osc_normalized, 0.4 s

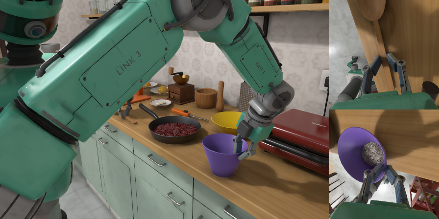R 550 -49 95, -8 33 -94, 21 -92 -34, 6. L 329 591 19, -6 16 -99, 95 32 -1, 16. Base. Camera 140 -589 469, 30 89 -34, 94 -33 -2

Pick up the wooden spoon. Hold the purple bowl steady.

[0.000, 0.000, 0.000, 0.000, 0.000, 0.000, 1.00, 0.014, -0.095, 0.343, -0.061, 0.086, -0.352, 1.00, 0.000, 0.000, 0.000]
